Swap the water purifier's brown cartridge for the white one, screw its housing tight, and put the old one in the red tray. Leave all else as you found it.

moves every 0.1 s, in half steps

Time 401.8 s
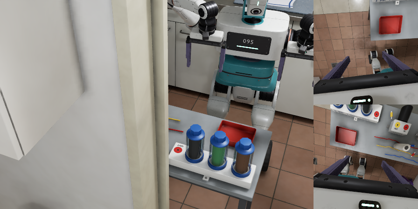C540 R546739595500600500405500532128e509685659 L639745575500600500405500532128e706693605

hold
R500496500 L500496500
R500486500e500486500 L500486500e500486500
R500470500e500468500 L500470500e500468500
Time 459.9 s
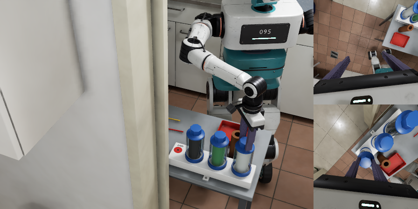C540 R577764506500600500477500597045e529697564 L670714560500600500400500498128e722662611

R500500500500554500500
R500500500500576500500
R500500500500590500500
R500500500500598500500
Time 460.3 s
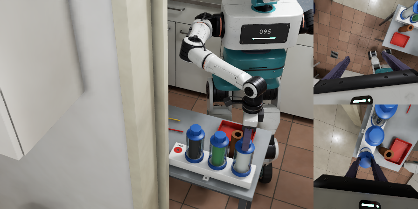C540 R577765506500600500531500595045e529696564 L670714560500600500400500498128e722662611

R500500500500600500500
R500500500500600500500
R500500500500598500500e503486503
R500500500500598500500
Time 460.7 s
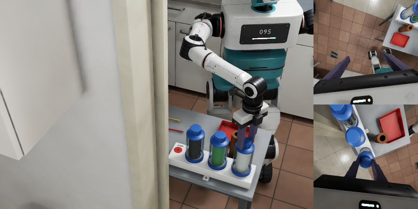C540 R577765506500600500588500548045e530694564 L670714560500600500400500497128e722662611

R500500500500600500500
R500500500500600500500
R500500500500600500500
R500500500500600500500
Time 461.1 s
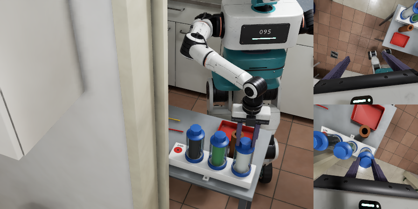C540 R577765506500600500596500473045e530692565 L670714560500600500400500498128e722662611

R500500500500600500500
R500500500500600500500
R500500500500598500500e505486503
R500500500500598500500
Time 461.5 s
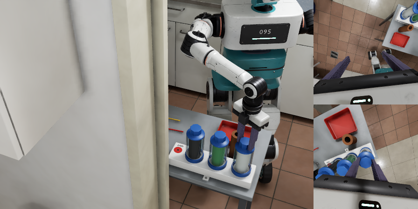C540 R577765506500600500551500414045e531690565 L670714560500600500400500498128e722662611

R500500500500600500500
R500500500500600500500
R500500500500596500500
R500500500500582500500
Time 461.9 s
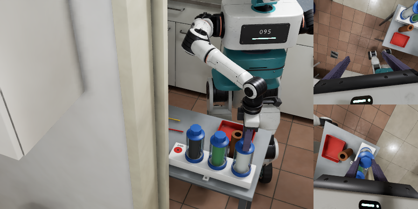C540 R577765506500600500479500402045e532688565 L670714560500600500400500498128e722662611

R500500500500564500512
R500500500500536500500
hold
hold
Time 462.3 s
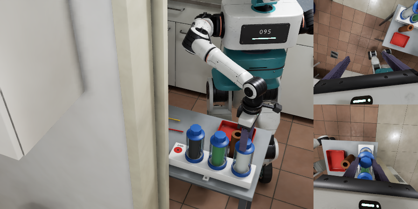C540 R577765506500600500450500413057e532687566 L670714560500600500400500498128e722662611

R500500500500500500500
hold
hold
R500500500500474500500
R500500500500446500500
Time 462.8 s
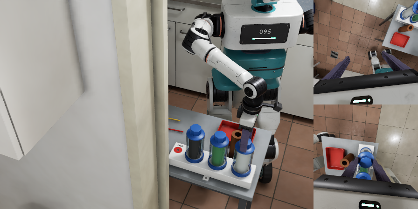C540 R577765506500600500463500407057e532688566 L670714560500600500400500498128e722662611

R498500501500424500500
R498500501500408500500
R500500500500400500500
R502500499500400500500e501506498
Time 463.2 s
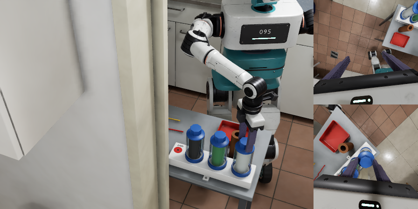C540 R577765506500600500532500405057e531690565 L670714560500600500400500498128e722662611

R500500500500400500500
R500498500500400500500
R500500500500400500500
R500500500499400498500
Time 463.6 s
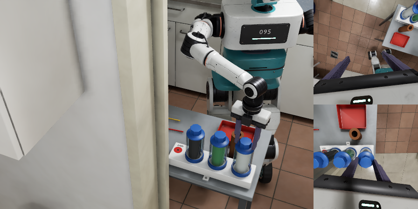C540 R577765506500600500589500454057e531692565 L670714560500600500400500498128e722662611

R500500500499400498500
R500500500500400500500
R500500500500400500500
R500500500500400500500
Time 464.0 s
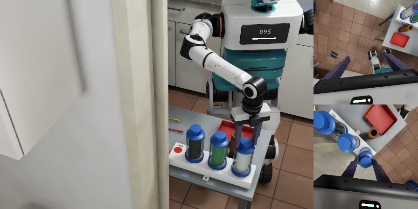C540 R577765506500600500596500528057e530694564 L670714560500600500400500498128e722662611

R500502500500400500500e500502500
R502500499500398500500
R502498499500400500500
R500500500499400498500
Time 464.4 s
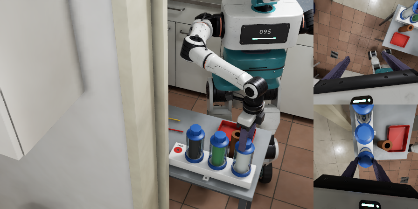C540 R577765506500600500549500587057e530695564 L670714560500600500400500498128e722662611

R498502501499400498500
R498502501500402500500
R500500500500416500500
R502498499500436500474
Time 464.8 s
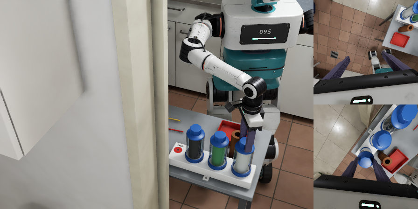C540 R577765506500600500483500599057e529697564 L670714560500600500400500498128e722662611

R500500500500462500500
R500500500500482500500
R500500500500498500500
R500500500500510500460
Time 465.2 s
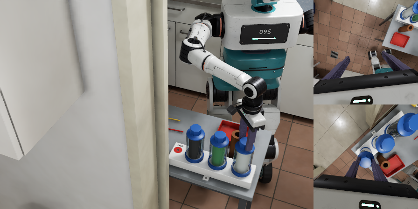C540 R577765506500600500472500596045e529698564 L670714560500600500400500498128e722662611

R500500500500530500490
R500500500500554500490
R500500500500576500490e502488501
R500500500500592500500
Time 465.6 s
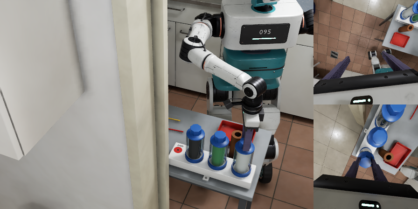C540 R577765506500600500518500598045e529696564 L670714560500600500400500498128e722662611

R500500500500600500500
R500500500500600500500
R500500500500600500500
R500500500500600500500
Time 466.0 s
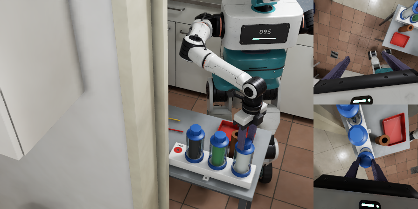C540 R577765506500600500582500558044e529695564 L670714560500600500400500498128e722662611

R500500500500600500500
R500500500502602499500
R500500500502602499500
R500500500502600499500e507484502
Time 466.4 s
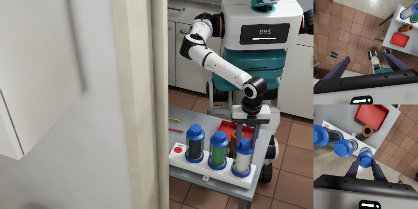C540 R577765506500600500599500484044e530694565 L670714560500600500400500498128e722662611

R500500500502600499500
R500500500502600499500
R500500500502600499500
R500500500502600499500
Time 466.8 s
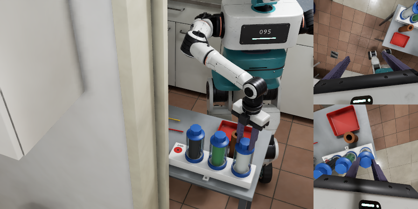C540 R577765506500600500560500420044e531691565 L670714560500600500400500498128e722662611

R500500500500600500500
R500500500500598500500
R500500500500586500500
R500500500500566500500
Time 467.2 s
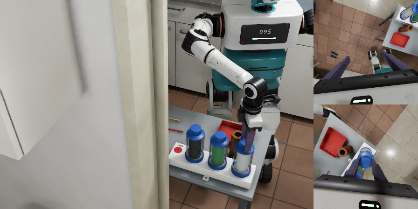C540 R577765506500600500501500400046e532689565 L670714560500600500400500497128e722662611

R498500499500544500500
hold
R500500500500512500500
hold
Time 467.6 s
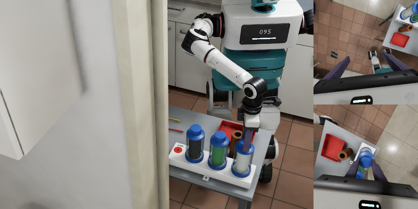C540 R577765506500600500489500401045e532689565 L670714560500600500400500498128e722662611

hold
R500500500500508500527
hold
hold
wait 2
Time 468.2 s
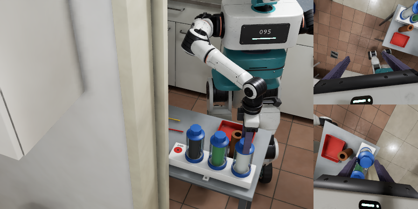C540 R577765506500600500487500401072e532689565 L670714560500600500400500498128e722662611

hold
R500496500
R500478500500498500500
R501458502500496500500
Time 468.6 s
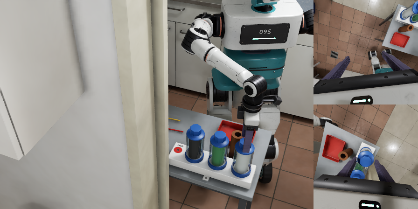C540 R577762506500600500487500401072e532688566 L670714559500600500400500498128e722662611

R501450512500494500500
R501452525500492500505
R500464552502490499500
R499480577502488499500
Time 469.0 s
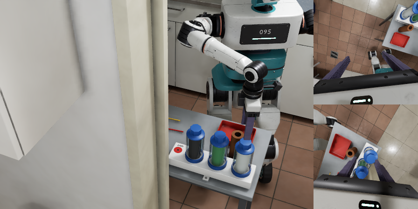C540 R577753515500600500494500400072e528682569 L670714560500600500400500498128e722662611

R499496592500486500500
R500510596500486500500e449478533
R501526579502490499500
R500538554502492499500
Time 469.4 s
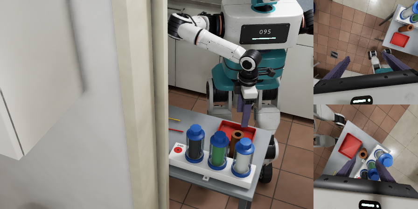C540 R577756533500600499503499400077e517678576 L670714560500600500400500498128e722662611

R497552528502492499500
R497564511502494499500
R499560504502496499500
R501544502
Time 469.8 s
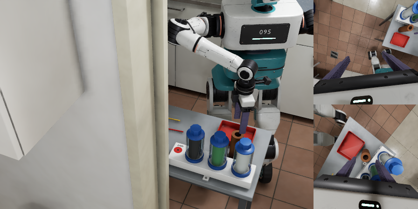C540 R577769535500600500507500400077e515682574 L670714559500600500400500498128e722662611

R500524500
hold
hold
hold
R500522500
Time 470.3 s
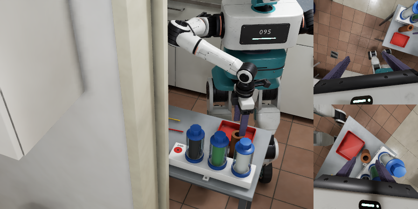C540 R577771535500600500507500400077e515684574 L670714560500600500400500498128e722662611

R498546501
R498564501
R499568498
R499558498
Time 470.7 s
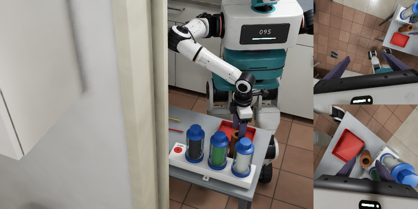C540 R576783535500600500507500400077e516690571 L670714560500600500400500498128e722662611

R500540500
R500522500
R500508500
R500502500
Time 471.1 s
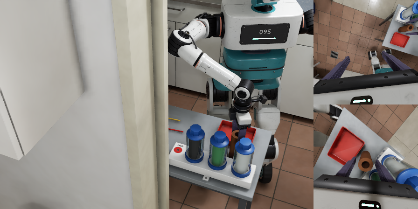C540 R576789535500600500507500400077e516692570 L670714560500600500400500498128e722662611

hold
R500500500500500500460
R500500500500500500460
R500500500500500500460
hold
R500500500500500500460
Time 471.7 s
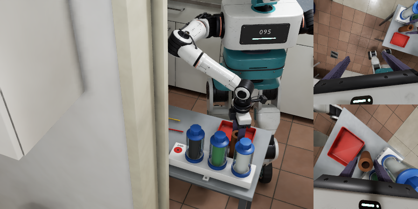C540 R576789535500600500507500400053e516692570 L670714560500600500400500498128e722662611

R500500500500500500478
hold
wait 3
R500478500501496502500
R501456502501494502500e500472508
